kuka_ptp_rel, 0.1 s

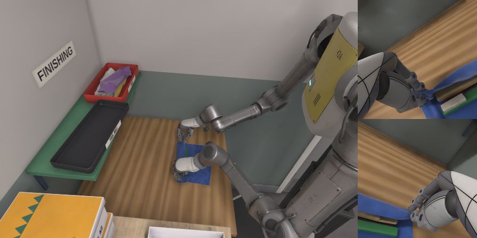R joints 9 16 -44 88 -11 -49 56, 561 -95 57, 8 14 -99, 100 4 9, 0, tips 18 49 132, 27 59 136, 6 54 133, -12 52 131. L joints 5 17 -51 91 -27 -66 82, 504 116 52, 10 -4 -99, -95 -29 -8, 0, tips 17 -43 135, 28 -52 135, 6 -51 136, -11 -51 132. Torso joints 938. Base. Camera 363 647 885, 22 -71 -66, -94 -33 4

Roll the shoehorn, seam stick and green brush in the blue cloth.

R: PTP_REL {A1 -0.38, A2 0.12, A3 0.00, A4 0.35, A5 -0.18, A6 0.01, A7 0.00}
L: PTP_REL {A1 -0.21, A2 -0.02, A3 -0.10, A4 0.15, A5 -0.21, A6 -0.07, A7 0.08}
